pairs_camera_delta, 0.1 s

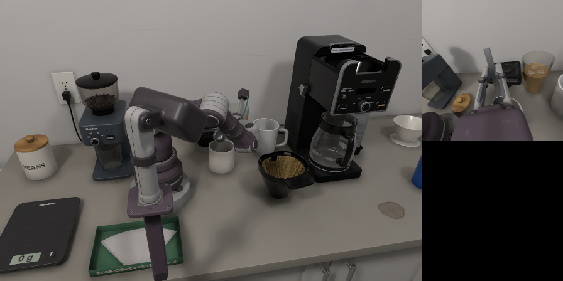R 19 -90 907, -44 -37 82, 90 -24 37, 11. Camera 601, 0 -85 -53

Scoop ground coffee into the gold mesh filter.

position x=+1 y=-1 z=+1 rotation rx=+1.0 ry=+0.3 rz=+0.8 grip=-10
